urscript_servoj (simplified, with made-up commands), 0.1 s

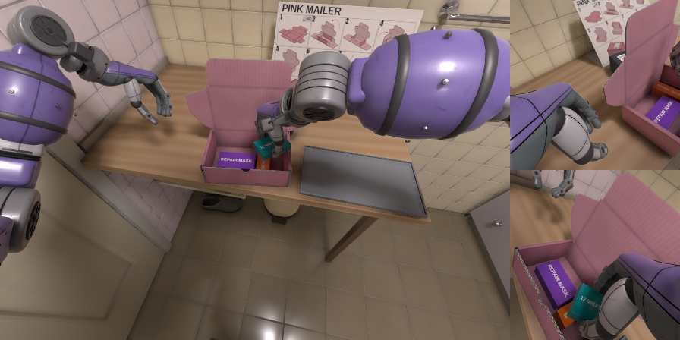R joints 120 30 -101 110 56 -58 61, 514 17 932, 0 0 -100, 86 52 -1, 46, tips 16 17 124, 20 77 125, 4 78 125, -12 79 121. L joints 68 41 -8 86 68 -94 -2, 552 289 960, -20 -29 -94, -93 37 9, 24, tips 15 -28 124, 21 -66 125, 4 -67 125, -13 -67 121. Torso joints 412. Base. Head 7 53. Camera 167 9 1285, 60 7 -79, 12 -99 0
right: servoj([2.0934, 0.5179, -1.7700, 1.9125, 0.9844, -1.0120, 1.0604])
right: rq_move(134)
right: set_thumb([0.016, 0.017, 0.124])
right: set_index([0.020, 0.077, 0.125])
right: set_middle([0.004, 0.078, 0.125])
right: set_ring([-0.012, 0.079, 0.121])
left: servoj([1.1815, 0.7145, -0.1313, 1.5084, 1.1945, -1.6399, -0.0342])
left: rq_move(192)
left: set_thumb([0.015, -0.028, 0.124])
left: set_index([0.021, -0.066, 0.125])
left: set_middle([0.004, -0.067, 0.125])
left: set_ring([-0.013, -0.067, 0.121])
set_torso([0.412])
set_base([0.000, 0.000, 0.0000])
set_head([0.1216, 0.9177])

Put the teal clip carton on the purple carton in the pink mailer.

right: servoj([2.0659, 0.3926, -1.7430, 1.8679, 0.9034, -1.1561, 1.2876])
right: rq_move(174)
right: set_thumb([0.015, 0.028, 0.122])
right: set_index([0.020, 0.072, 0.124])
right: set_middle([0.004, 0.075, 0.125])
right: set_ring([-0.012, 0.077, 0.121])
left: servoj([1.1805, 0.7145, -0.1306, 1.5082, 1.1952, -1.6394, -0.0348])
left: rq_move(191)
left: set_middle([0.004, -0.066, 0.125])
set_base([0.000, 0.000, -0.0002])
